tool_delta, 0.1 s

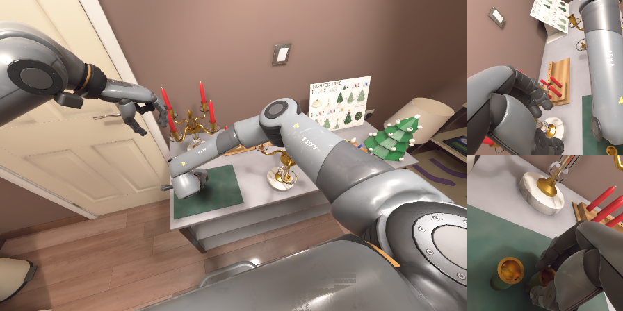R -158 636 355, -1 100 2, 12 -2 99, 21, tips 17 28 123, 25 64 124, 6 67 125, -13 40 61. L -223 275 336, 0 100 2, -71 1 -70, 39, tips 17 -19 124, 26 -75 125, 6 -75 125, -13 -40 67. Base. Head -16 50. Camera 685, 0 77 64, 100 0 0

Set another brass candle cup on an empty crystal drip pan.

R500500498500500500485t501513497i500495499m500492498r500500498 L500500500500500500501t500500500i500500500m500500500r500500500 B500500500 E500500
